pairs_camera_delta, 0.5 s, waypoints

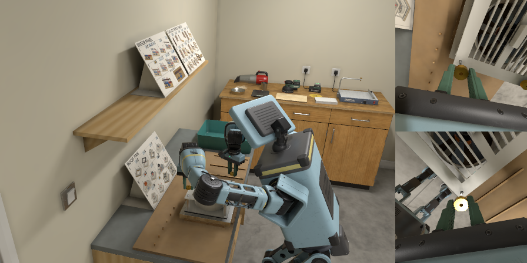R 186 220 1801, -2 91 41, -74 -29 61, 25. L -44 274 1676, -3 91 41, 99 8 -11, 27. Base. Camera 1141, 2 -91 -42

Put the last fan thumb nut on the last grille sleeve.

R: position x=-2 y=+25 z=+12 rotation rx=+0.0 ry=+0.0 rz=-0.1 grip=-25 | L: position x=-2 y=+24 z=+11 rotation rx=+0.0 ry=+0.0 rz=+0.0 grip=-27 | base forward=+0 left=+0 turn_left=+0.0
